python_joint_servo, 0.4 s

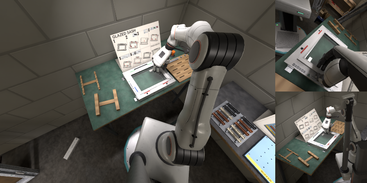R joints -13 34 85 -7 88 -160, 598 167 57, 21 -15 -97, -73 64 -26, 18, tips 22 46 176, 33 86 177, 9 85 177, -14 60 80, -31 59 73. Torso joints 470. Base. Camera 4 178 698, 46 15 -87, 32 -95 0
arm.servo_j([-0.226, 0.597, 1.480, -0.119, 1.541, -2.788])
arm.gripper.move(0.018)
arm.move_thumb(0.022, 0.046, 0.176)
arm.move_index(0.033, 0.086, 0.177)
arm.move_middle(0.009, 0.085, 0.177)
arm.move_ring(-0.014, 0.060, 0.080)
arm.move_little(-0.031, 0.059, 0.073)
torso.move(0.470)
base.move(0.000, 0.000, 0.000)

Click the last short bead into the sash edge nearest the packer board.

arm.servo_j([-0.183, 0.658, 1.400, -0.106, 1.682, -2.894])
arm.gripper.move(0.003)
arm.move_thumb(0.023, 0.058, 0.173)
arm.move_index(0.032, 0.080, 0.175)
arm.move_middle(0.009, 0.080, 0.175)
arm.move_ring(-0.014, 0.061, 0.079)
arm.move_little(-0.030, 0.059, 0.073)
